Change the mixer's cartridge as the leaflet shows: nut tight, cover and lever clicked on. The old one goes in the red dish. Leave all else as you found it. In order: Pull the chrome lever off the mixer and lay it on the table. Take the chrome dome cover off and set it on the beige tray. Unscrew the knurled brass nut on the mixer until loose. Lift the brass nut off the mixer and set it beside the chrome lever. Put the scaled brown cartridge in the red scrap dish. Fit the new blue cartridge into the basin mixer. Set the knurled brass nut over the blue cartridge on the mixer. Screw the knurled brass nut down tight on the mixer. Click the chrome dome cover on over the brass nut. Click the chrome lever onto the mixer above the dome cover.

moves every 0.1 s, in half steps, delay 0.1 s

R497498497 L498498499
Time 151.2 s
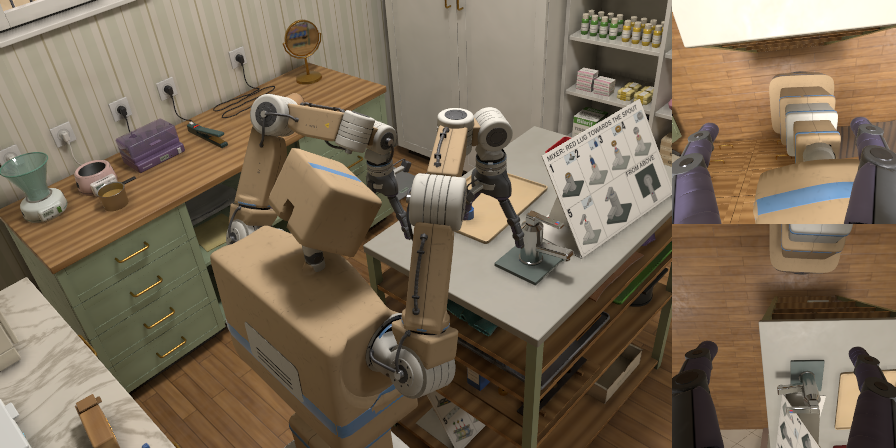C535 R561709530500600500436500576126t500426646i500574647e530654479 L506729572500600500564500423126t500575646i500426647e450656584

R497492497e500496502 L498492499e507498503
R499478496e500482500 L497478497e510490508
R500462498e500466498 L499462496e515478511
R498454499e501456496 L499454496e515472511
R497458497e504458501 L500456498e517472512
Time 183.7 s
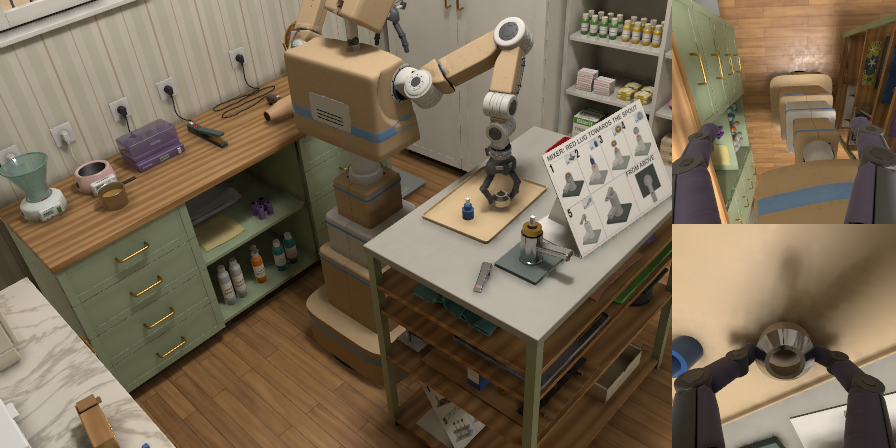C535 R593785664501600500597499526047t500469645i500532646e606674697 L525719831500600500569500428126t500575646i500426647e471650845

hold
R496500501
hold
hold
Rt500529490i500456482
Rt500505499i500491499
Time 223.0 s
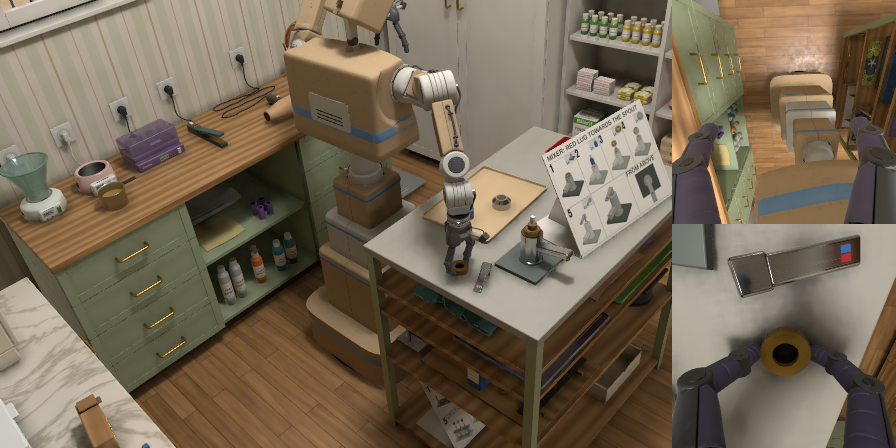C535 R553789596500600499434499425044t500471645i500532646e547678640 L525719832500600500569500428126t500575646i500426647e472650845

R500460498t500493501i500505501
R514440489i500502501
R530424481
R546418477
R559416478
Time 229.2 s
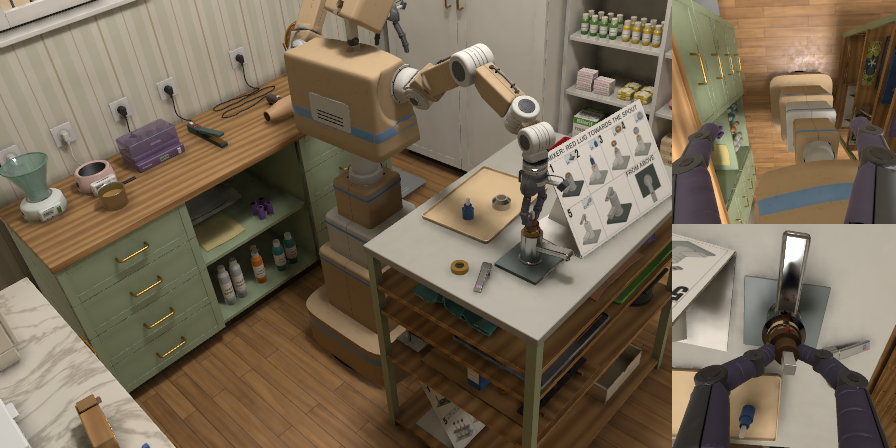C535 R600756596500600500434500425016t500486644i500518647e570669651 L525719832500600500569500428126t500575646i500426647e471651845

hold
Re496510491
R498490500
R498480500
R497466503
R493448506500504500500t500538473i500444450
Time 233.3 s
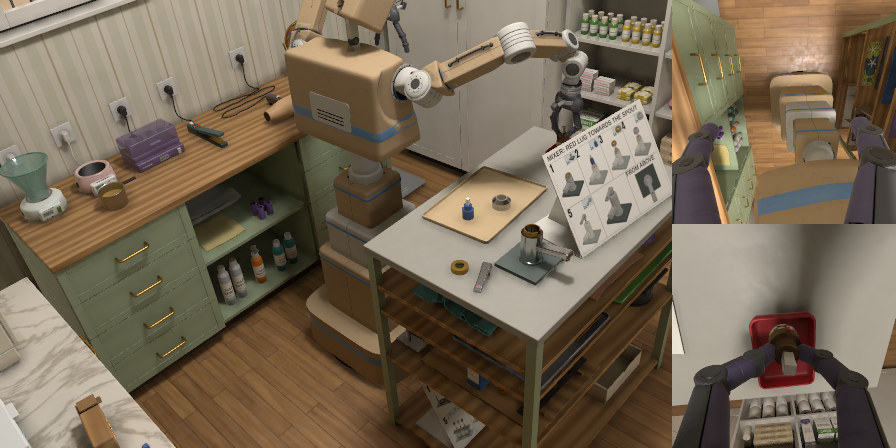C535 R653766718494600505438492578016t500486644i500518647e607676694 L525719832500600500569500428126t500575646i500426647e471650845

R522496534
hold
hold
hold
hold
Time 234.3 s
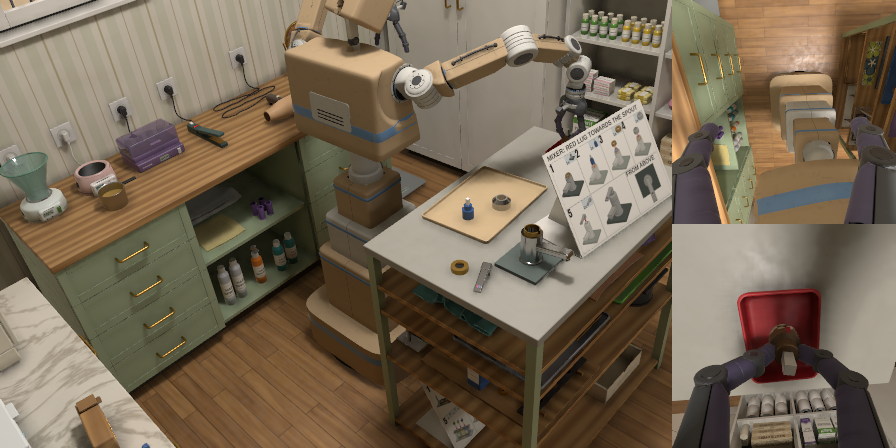C535 R659774725494600505437492577016t500486644i500518647e610681703 L525719832500600500569500428126t500575646i500426647e471650845

R498528499
R498518500
R496510501
hold
R496502499
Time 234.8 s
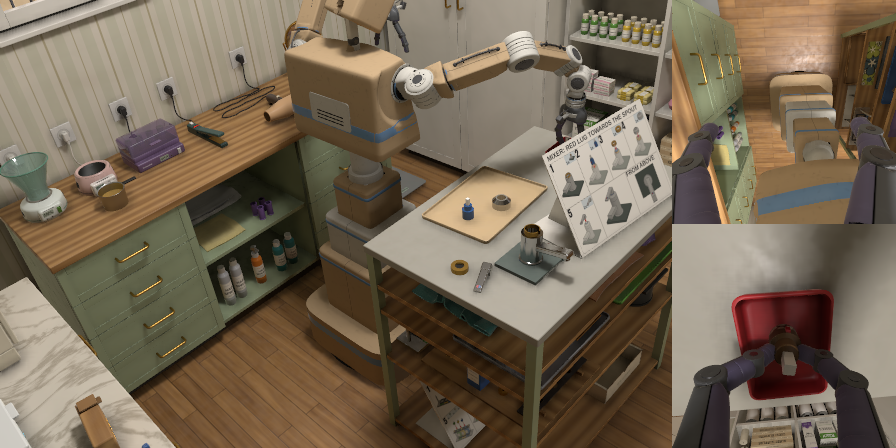C535 R659780725494600505437492578016t500485644i500518647e612686703 L525719832500600500569500428126t500575646i500426647e471650845

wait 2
Rt500531481i500452467
R496502499498498500500t500511495i500481493
Rt500499500i500501500
R496498499498500500500t500497500i500503500
R496480499t500496500i500505500
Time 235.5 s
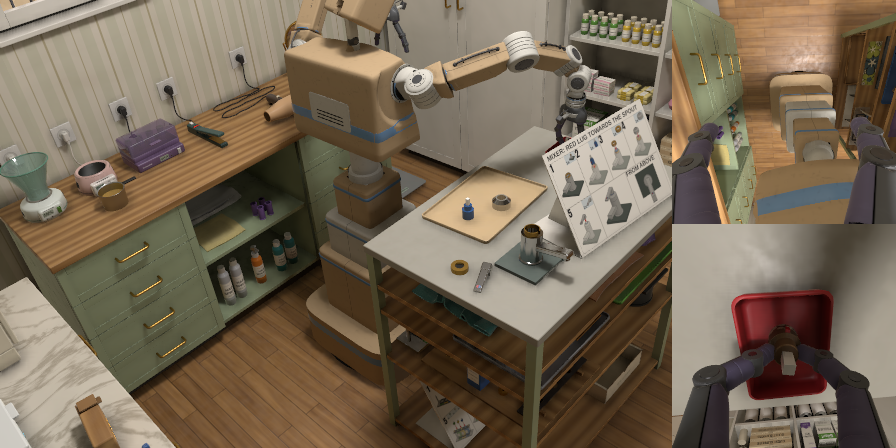C535 R659780725494600505437492577018t500484644i500519647e612686703 L525719832500600500569500428126t500575646i500426647e472650845

R494462499500506500500t500489501i500509500
R485452499500536498500t500489501
R474456496497566497500t500493501i500505500
R464466494495582497500i500501500
R455478494495588497500
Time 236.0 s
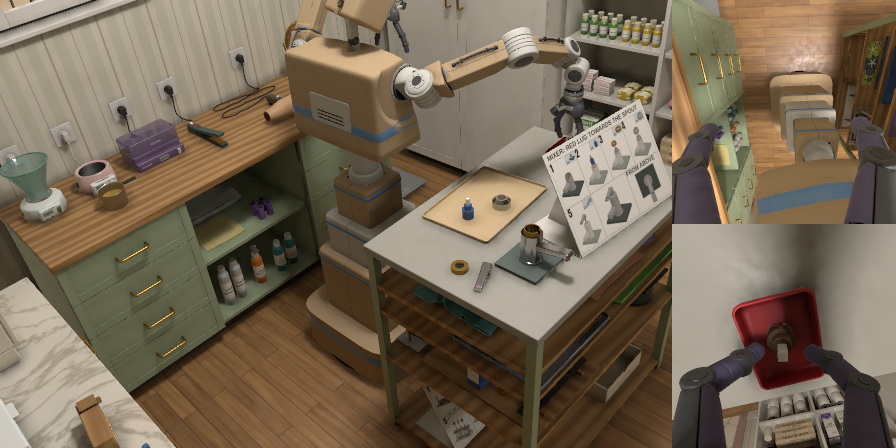C535 R657773725496600506458493591040t500472645i500528647e610681698 L525719832500600500569500428126t500575646i500426647e471650845

R452484495496590499500
R450488495496590501500
R447490494494586501500
R447490494494584501500e493498477
R452488495496574501500e492494483
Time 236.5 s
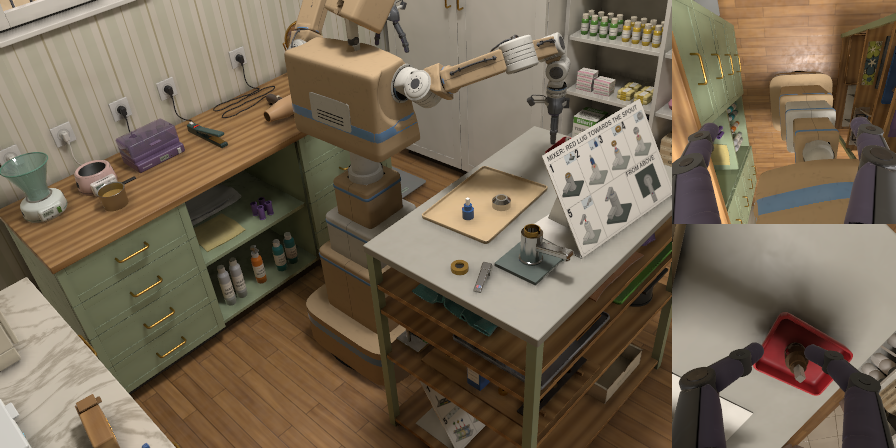C535 R645769723501600502537498593040t500472646i500528647e607681685 L525719832500600500569500428126t500575646i500426647e471650845

R458490495499560502500e490486492
R474494496499536502500e494488499
hold
hold
hold
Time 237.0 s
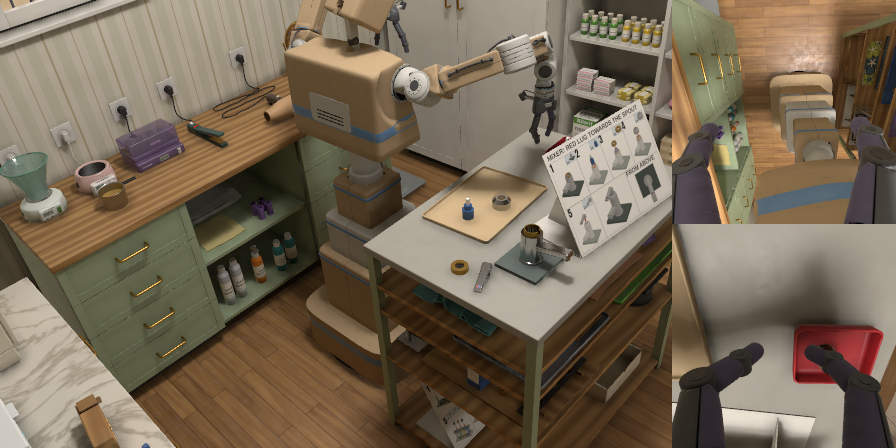C535 R637768722501600500573500568040t500472646i500528647e605679682 L525719832500600500569500428126t500575646i500426647e471650845

B497500499
B487500495
B473499489
B460499484
B449499480
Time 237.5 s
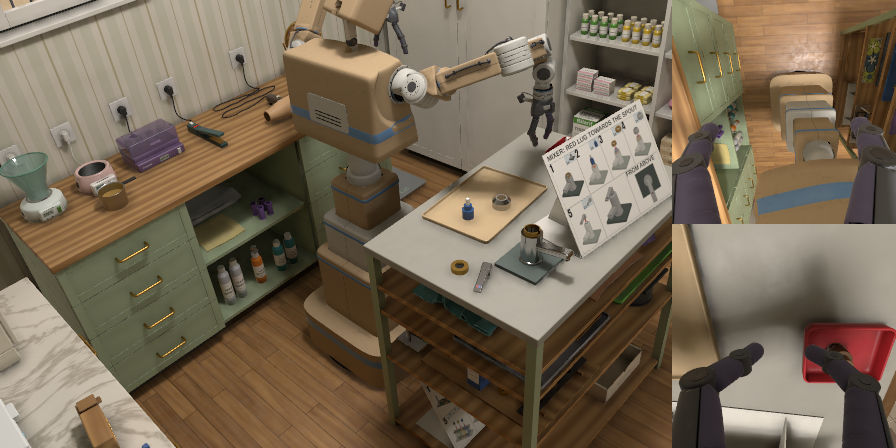C535 R633768716500600499574501567040t500472646i500528647e600679676 L523719828499600500568500427126t500575646i500426647e469650841

B443499477
B440500476
B439500475
B444499477
B451499480
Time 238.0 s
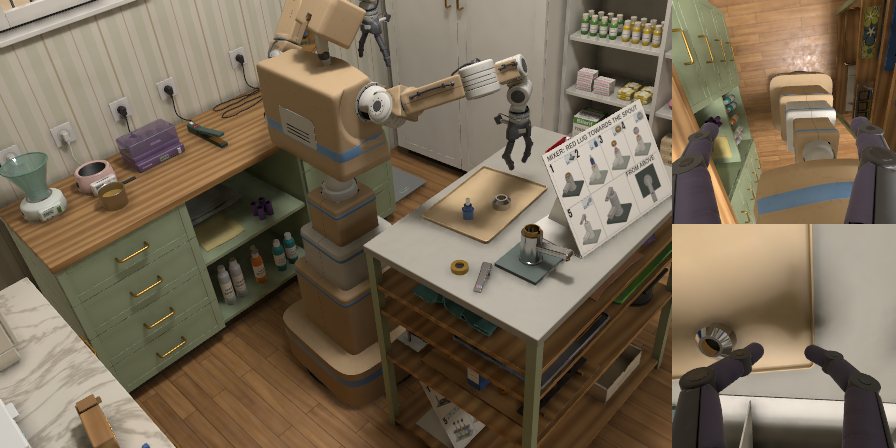C535 R607768683500600500579500561040t500472646i500528647e571679647 L506718803500600500562500422126t500575646i500426647e454650822

B463499485
B476500490
B489500496
hold
hold
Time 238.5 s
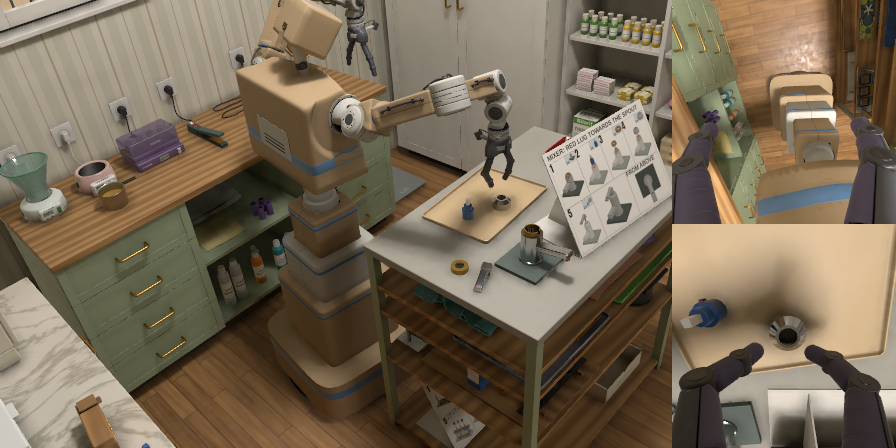C535 R591768665500600500582500557040t500472646i500528647e554679631 L496718790500600500558500419126t500575646i500426647e446650811

hold
hold
hold
hold
hold
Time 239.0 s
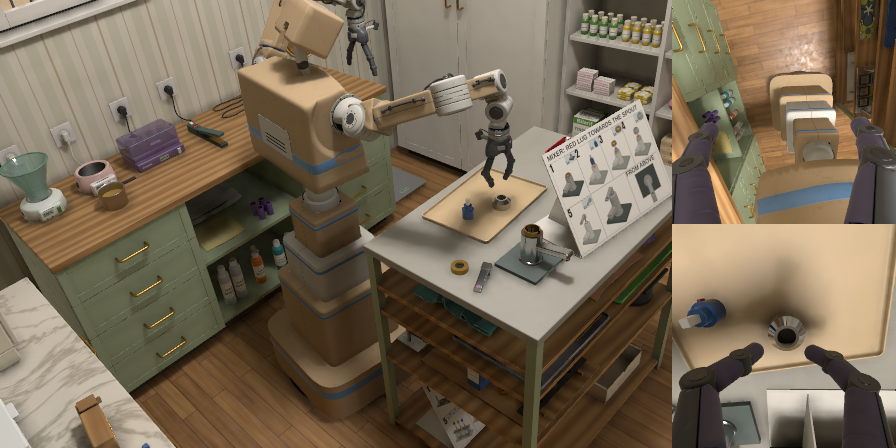C535 R591768665500600500582500557040t500472646i500528647e554679631 L496719790500600500558500419126t500575646i500426647e446650811

R480488492500496500500e489492488
R457478481500492500500e473482471
R434480470500486500500e460480458
R420488463500484500500e452484452
R420500465500484500500e456494453
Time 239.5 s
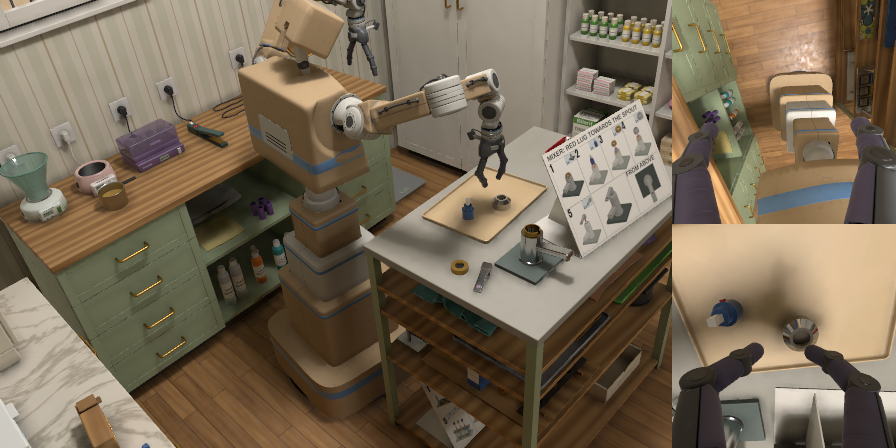C535 R584765662501600500579500562040t500472646i500528647e548676625 L497719791500600500558500419126t500575646i500426647e446650811

R427510470498484500500e462496461
R443516476499488502500e476504475
R459516483499492502500
R477508489
hold
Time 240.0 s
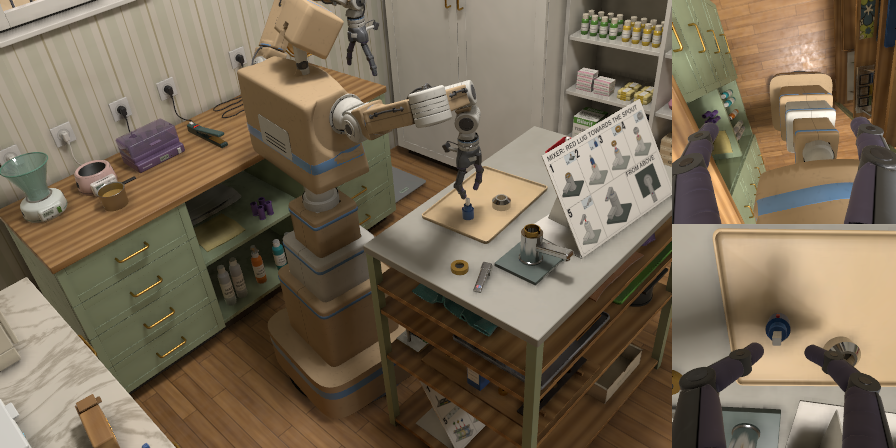C535 R568768655501600500570500571040t500472646i500528647e539677614 L497719791500600500558500419126t500575646i500426647e446650811

hold
hold
hold
hold
R498496499
R497496497
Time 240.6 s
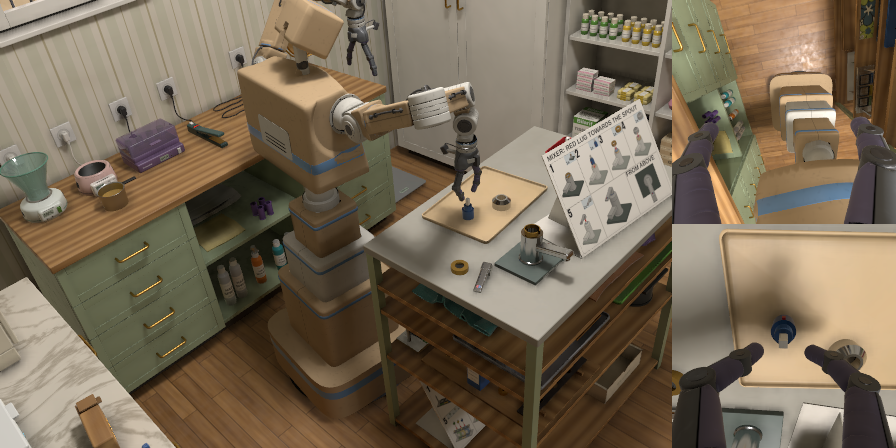C535 R567769654500600499570500571040t500472646i500528647e538677614 L497719791500600500558500419126t500575646i500426647e446650811

hold
hold
hold
R496512501
R496528501500498500500
R496536501
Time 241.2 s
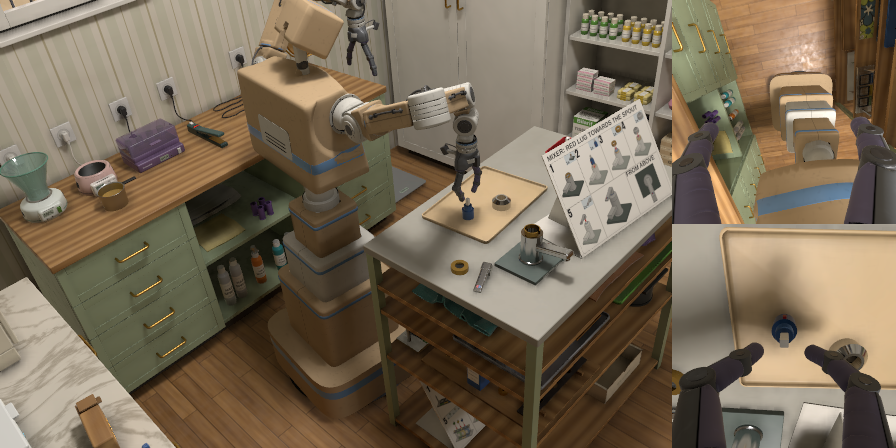C535 R567770653500600499570500571040t500472646i500528647e539678613 L496719791500600500558500419126t500575646i500426647e446650811

R498534500501498498500
R498528499
R496520499
R496512501
R498506500
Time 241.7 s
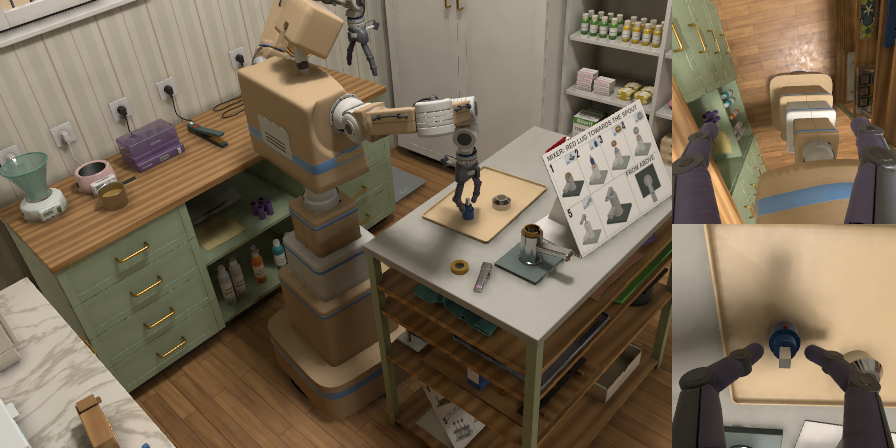C535 R567779653501600500569500572040t500472646i500528647e541684613 L497719790500600500558500419126t500575646i500426647e446650811

hold
hold
hold
Rt500504501i500494500
hold
Rt500505500i500494500
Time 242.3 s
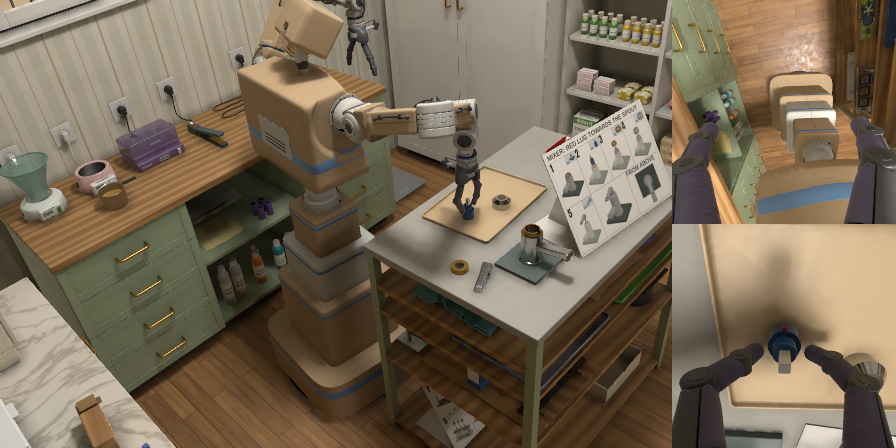C535 R567780653501600500569499572038t500473646i500527647e542685613 L497719791500600500558500419126t500575646i500426647e446650811

Rt500506500i500494500
Rt500506500i500494500
Rt500505500i500494500
Rt500506500i500494500
Rt500509497i500486495
